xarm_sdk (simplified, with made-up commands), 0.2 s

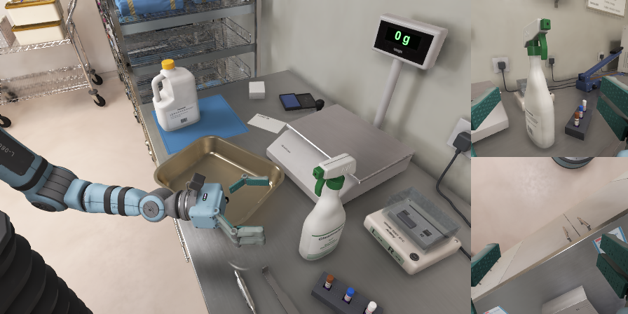R 553 -212 216, 0 0 -100, 0 100 0, 120. L 551 305 177, 99 5 11, 5 -100 -3, 120. Camera 582 -63 631, -17 73 -66, 98 20 -4
right.set_servo_cartesian([552.7, -211.8, 215.6, -179.9, -0.1, 180.0])
right.set_gripper_position(850)
left.set_servo_cartesian([551.3, 305.4, 177.3, -14.3, -83.2, -162.8])
left.set_gripper_position(850)

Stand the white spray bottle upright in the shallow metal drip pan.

right.set_servo_cartesian([552.9, -211.6, 216.2, -180.0, 0.0, 180.0])
left.set_servo_cartesian([564.3, 300.7, 164.0, -7.4, -85.2, -160.7])
